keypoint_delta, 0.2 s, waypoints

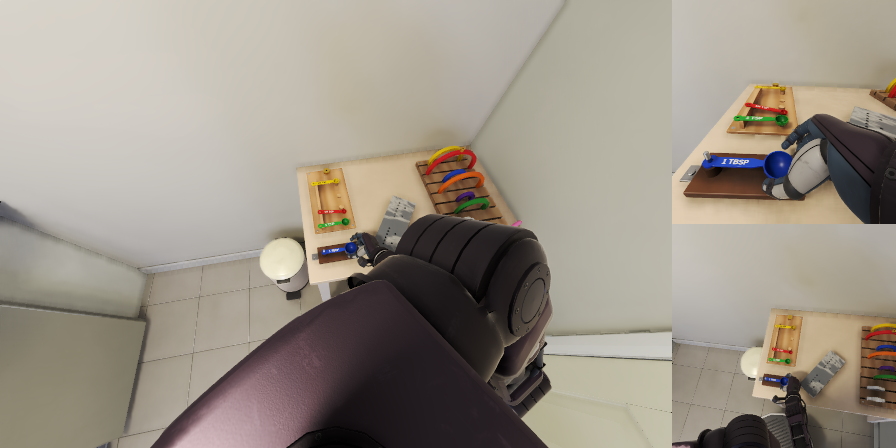R 50 675 279, -60 79 12, 15 -3 99, 29, tips 13 11 104, 13 68 106, 5 37 61, -8 34 53, -17 33 49. Base. Head -40 62. Camera 703, 0 88 47, 100 0 0

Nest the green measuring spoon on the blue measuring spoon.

R499477514500500491499500500t500499500i500500500m500500501r500500502l500500500 B500500500
